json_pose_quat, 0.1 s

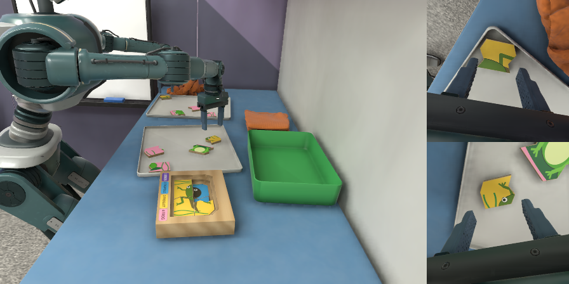R 520 66 69, 0 0 -100, -89 -46 0, 66. L 389 634 50, 0 0 -100, 98 18 0, 56. Base. Camera 280 -1008 498, 20 89 -42, 98 -21 3
{"right": {"position": [0.520, 0.066, 0.069], "rotation": [0.002, -0.855, 0.518, -0.002], "gripper": 0.066}, "left": {"position": [0.389, 0.634, 0.050], "rotation": [0.000, 0.642, 0.767, 0.002], "gripper": 0.056}, "base": [0.000, 0.000, 0.000]}

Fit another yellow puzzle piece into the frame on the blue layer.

{"right": {"position": [0.520, 0.065, 0.064]}, "left": {"position": [0.390, 0.630, 0.047], "rotation": [0.000, 0.640, 0.768, 0.002]}}
